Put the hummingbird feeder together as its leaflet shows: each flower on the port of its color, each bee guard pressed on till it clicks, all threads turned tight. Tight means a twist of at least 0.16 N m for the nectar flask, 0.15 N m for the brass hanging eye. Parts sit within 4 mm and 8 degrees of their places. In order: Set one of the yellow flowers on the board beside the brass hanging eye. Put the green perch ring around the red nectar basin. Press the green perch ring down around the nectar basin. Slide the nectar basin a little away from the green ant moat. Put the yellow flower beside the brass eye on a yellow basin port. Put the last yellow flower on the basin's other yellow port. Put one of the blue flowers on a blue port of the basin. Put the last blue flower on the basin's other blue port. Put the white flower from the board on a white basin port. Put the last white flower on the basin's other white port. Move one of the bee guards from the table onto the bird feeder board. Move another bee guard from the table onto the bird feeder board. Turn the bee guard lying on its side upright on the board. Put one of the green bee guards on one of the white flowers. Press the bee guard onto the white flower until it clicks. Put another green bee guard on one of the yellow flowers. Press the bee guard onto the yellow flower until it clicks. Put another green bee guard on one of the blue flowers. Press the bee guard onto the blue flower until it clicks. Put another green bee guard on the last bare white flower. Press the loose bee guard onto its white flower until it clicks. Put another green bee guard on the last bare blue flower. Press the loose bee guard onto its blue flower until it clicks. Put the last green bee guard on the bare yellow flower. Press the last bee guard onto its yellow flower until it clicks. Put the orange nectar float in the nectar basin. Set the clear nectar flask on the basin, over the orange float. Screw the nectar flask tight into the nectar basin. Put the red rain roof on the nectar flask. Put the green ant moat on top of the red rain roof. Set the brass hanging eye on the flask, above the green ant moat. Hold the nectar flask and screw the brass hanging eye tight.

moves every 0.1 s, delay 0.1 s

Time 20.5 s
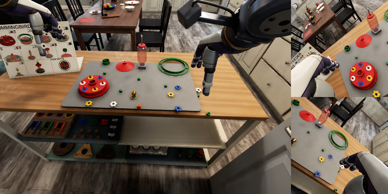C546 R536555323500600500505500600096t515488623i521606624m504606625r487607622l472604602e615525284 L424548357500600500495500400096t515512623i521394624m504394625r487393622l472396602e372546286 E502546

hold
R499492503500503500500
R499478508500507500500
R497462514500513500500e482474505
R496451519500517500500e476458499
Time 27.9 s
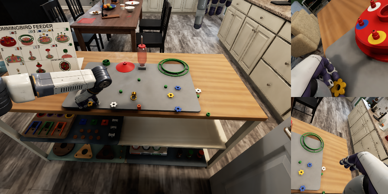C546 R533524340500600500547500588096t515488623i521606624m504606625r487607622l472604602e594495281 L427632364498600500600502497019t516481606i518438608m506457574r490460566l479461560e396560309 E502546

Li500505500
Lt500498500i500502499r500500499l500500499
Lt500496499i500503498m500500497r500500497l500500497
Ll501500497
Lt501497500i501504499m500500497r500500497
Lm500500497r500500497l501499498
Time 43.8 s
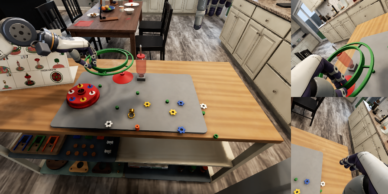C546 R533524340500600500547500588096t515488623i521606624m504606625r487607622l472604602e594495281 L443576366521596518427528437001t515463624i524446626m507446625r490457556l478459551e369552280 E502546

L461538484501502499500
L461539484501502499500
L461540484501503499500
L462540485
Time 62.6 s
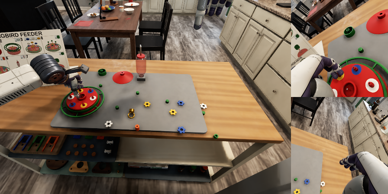C546 R533524340500600500547500588096t515488623i521606624m504606625r487607622l472604602e594495281 L420610367500600500521500402053t515488624i524419626m506420625r490460566l478461559e369564280 E502546

Lt500521498i494480497m500531458
Lt500516498i494487497m502517464
Lm501506478
hold
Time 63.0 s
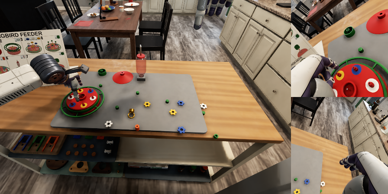C546 R533524340500600500547500588096t515488623i521606624m504606625r487607622l472604602e594495281 L420610367500600500521500402069t515509624i517396624m506455584r490460566l478461559e369564280 E502546

Lm500501496
hold
hold
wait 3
L516498499500501500500t500485501i500517500e505497509
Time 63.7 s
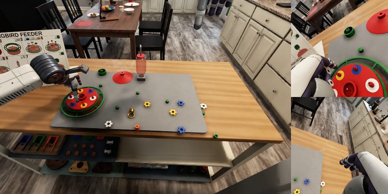C546 R533524340500600500547500588096t515488623i521606624m504606625r487607622l472604602e594495281 L420610367500600500521500402072t515512623i515395623m506456574r490460566l478461559e369564280 E502546

L534495498t500484500i500518497
L553495497500502500500t500486499i500516494
L562497497501502500500t500491493i501513484
L566500497501502500500t501489486i501511487
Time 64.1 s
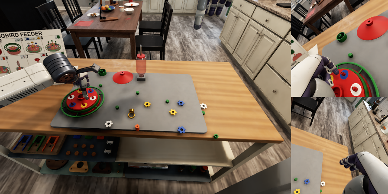C546 R533524340500600500547500588096t515488623i521606624m504606625r487607622l472604602e594495281 L433609366500600500519500402045t515496623i515415620m506456574r490460566l478461559e373564286 E502546

L567502496501502501500t501490485i501503493e536508538
L567505496500503501500t500495491i501502498e541508538
L566506497t499498500i500503498e542508535
L566508497500502500500t500499499i500503498e545511532
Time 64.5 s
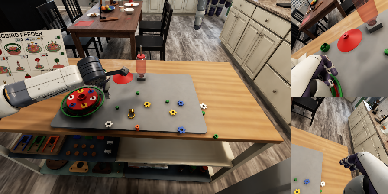C546 R533524340500600500547500588096t515488623i521606624m504606625r487607622l472604602e594495281 L459610364499600501516501401031t516485609i516423609m506456574r490460566l478461559e387568300 E502546

L566509496501502500500t500495497i500503498e550510530
L566512496501503500500t501490495i501506498m500500497r500500497l500500498e551511526
L564513496t500501500i500500501m501500500r499500500l500501500e551510522
L555514497500502500500t500501500i499498501m500500501r500500501e546510516
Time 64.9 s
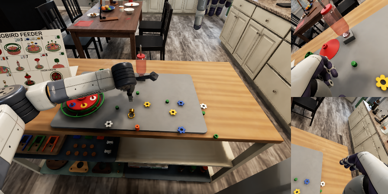C546 R533524340500600500547500588096t515488623i521606624m504606625r487607622l472604602e594495281 L484614363499600502513502401021t516479606i517428606m506456573r490460565l478461558e406572311 E502546

L546513497i499496501e538509511
L526509498501501500500e523505506
L511504499
hold
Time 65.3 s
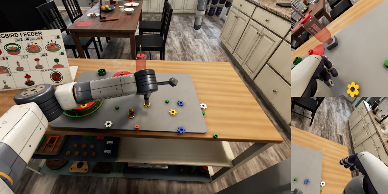C546 R533524340500600500547500588096t515488623i521606624m504606625r487607622l472604602e594495281 L499618362499600503512503401026t516481607i516425607m506456574r490460566l478461559e421575316 E502546

hold
hold
L502512501500502500500
L503524501
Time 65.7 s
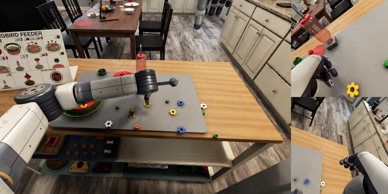C546 R533524340500600500547500588096t515488623i521606624m504606625r487607622l472604602e594495281 L500618362499600503512503401026t516481607i516425607m506456574r490460566l478461559e421575317 E502546

L503531501499502500500
L502529501
L501524501500501500500
L500519500
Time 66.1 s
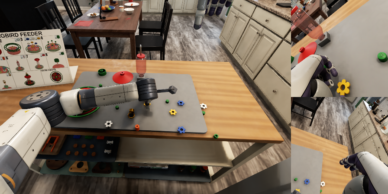C546 R533524340500600500547500588096t515488623i521606624m504606625r487607622l472604602e594495281 L501629362499600502509502400026t516481607i516425607m506456574r490460566l478461559e422580315 E502546

L500511500
hold
hold
Lt501501500
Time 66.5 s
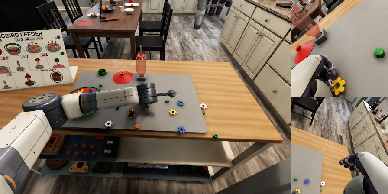C546 R533524340500600500547500588096t515488623i521606624m504606625r487607622l472604602e594495281 L501632362500600502509502400025t515481606i516425607m506456574r490460566l478461559e422582314 E502546

hold
L499503500t502496500i501505500
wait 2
Li500505500
hold
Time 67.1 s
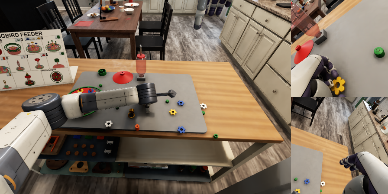C546 R533524340500600500547500588096t515488623i521606624m504606625r487607622l472604602e594495281 L501632362500600502509502400022t516480606i517429607m506456574r490460566l478461559e422582315 E502546

Lt500500501i500504501
Lt500502501i500505501
hold
L500503501500500500500i501505500
